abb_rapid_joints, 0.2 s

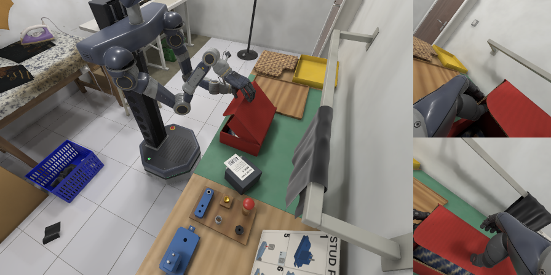R joints -33 52 1 92 -28 -96 19, 575 0 213, 27 -2 -96, 96 -4 27, 65, tips 16 8 124, 21 87 125, 4 89 125, -13 90 121, -27 91 108. L joints 36 14 -63 98 -66 -43 150, 606 136 142, 92 -39 -9, -40 -89 -20, 0, tips 15 -37 124, 18 -53 126, 5 -51 123, -12 -60 121, -28 -49 109. Torso joints 467. Base. Camera 740 -731 817, -28 56 -78, 90 43 -2
T_ROB_R: MoveAbsJ [-32.7,52.3,1.4,91.8,-27.7,-95.6,18.5], vmax, fine, tool0;
T_ROB_R: g_MoveTo 64.6;
T_ROB_R: Set_thumb [15.5,8.1,124.5];
T_ROB_R: Set_index [21.1,86.7,125.5];
T_ROB_R: Set_middle [3.9,88.6,125.3];
T_ROB_R: Set_ring [-12.7,90.4,121.3];
T_ROB_R: Set_little [-27.4,91.5,108.4];
T_ROB_L: MoveAbsJ [35.7,14.2,-62.6,97.7,-66.2,-43.5,150.0], vmax, fine, tool0;
T_ROB_L: g_MoveTo 0.0;
T_ROB_L: Set_thumb [14.8,-37.3,124.1];
T_ROB_L: Set_index [18.1,-52.8,126.1];
T_ROB_L: Set_middle [4.7,-51.0,123.4];
T_ROB_L: Set_ring [-12.4,-59.5,120.9];
T_ROB_L: Set_little [-27.7,-48.6,109.2];
Set_torso [466.5];
Set_base [0.0,0.0,0.0];

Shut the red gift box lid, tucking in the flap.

T_ROB_R: MoveAbsJ [-32.2,51.2,1.9,89.9,-27.1,-93.3,19.2], vmax, fine, tool0;
T_ROB_R: g_MoveTo 49.6;
T_ROB_R: Set_thumb [15.5,20.1,124.5];
T_ROB_R: Set_index [21.1,80.7,125.5];
T_ROB_R: Set_middle [3.9,83.6,125.3];
T_ROB_R: Set_ring [-12.7,87.1,121.3];
T_ROB_R: Set_little [-27.2,89.4,109.4];
T_ROB_L: MoveAbsJ [36.0,14.1,-62.6,97.6,-65.7,-42.8,149.5], vmax, fine, tool0;
T_ROB_L: Set_thumb [11.6,-49.5,120.1];
T_ROB_L: Set_index [20.1,-37.3,119.8];
T_ROB_L: Set_middle [4.7,-50.2,123.0];
T_ROB_L: Set_ring [-12.4,-60.2,121.0];
T_ROB_L: Set_little [-28.0,-48.7,108.7];
Set_base [0.1,0.1,0.0];
